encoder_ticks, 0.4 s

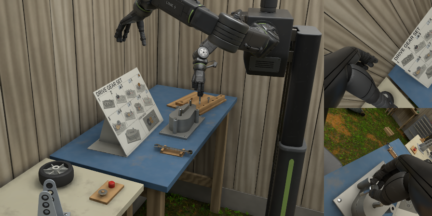R joints 76 74 -114 122 103 -38 -66, 320 -214 146, 1 -1 -100, -9 100 -1, 6, tips 12 31 104, 20 49 105, 5 51 105, -8 36 47, -18 35 42. L joints 127 71 -105 101 103 -71 6, 512 319 503, 0 0 -100, -90 43 0, 81, tips 13 10 103, 18 -89 104, 3 -90 105, -11 -90 102, -24 -88 86. Torso joints 873. Base. Camera 133 1606 782, 19 -91 -37, -98 -21 2
2916,2890,748,3432,3221,1616,1294,6,12,31,104,20,49,105,5,51,105,-8,36,47,-18,35,42,3493,2850,858,3193,3215,1243,2111,81,13,10,103,18,-89,104,3,-90,105,-11,-90,102,-24,-88,86,873,0,0,2048

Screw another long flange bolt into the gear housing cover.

2928,2758,741,3422,3198,1607,1321,0,13,40,100,19,45,104,5,45,102,-8,36,47,-18,34,43,3494,2852,858,3195,3214,1243,2112,81,13,10,103,18,-89,104,3,-90,105,-11,-90,102,-24,-88,86,873,0,0,2048
